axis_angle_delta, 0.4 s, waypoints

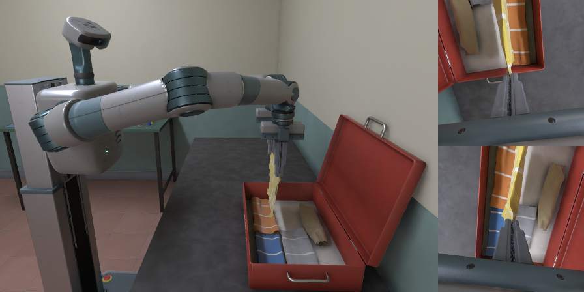R 724 -120 236, 0 2 -100, 100 1 0, 3. L 721 88 236, -1 -1 -100, -100 -1 1, 2. Base. Camera 584 -1028 625, -6 95 -31, 100 6 -1

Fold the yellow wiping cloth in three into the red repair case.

right position: 0.4 0.0 -3.4; rotation: 0.09 -0.99 -0.14 0.2; gripper: 0.0
left position: 0.4 0.0 -3.2; rotation: -0.12 -0.99 -0.03 0.2; gripper: 0.1
base: 0.0 0.0 0.0
